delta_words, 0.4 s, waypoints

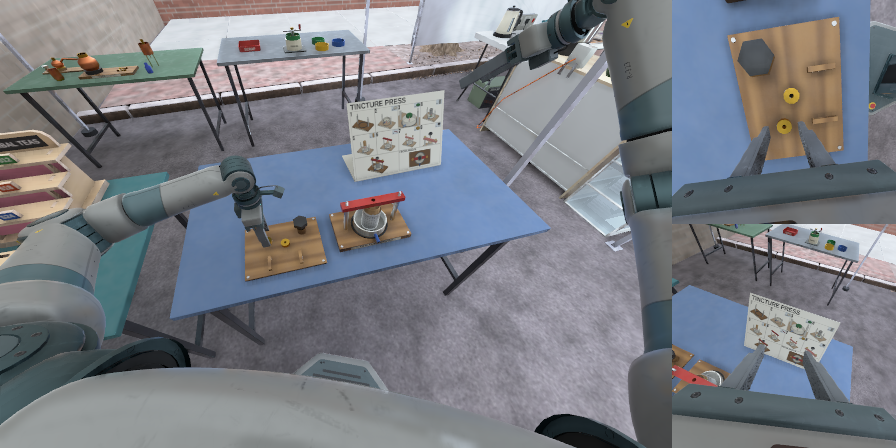R 368 237 661, -35 71 61, 87 0 50, 71. L -234 612 417, 0 100 0, 25 0 -97, 52. Base. Camera 662, 0 79 61, 100 0 0

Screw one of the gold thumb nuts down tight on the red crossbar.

R right 0 L right 1 down 28 B500500500
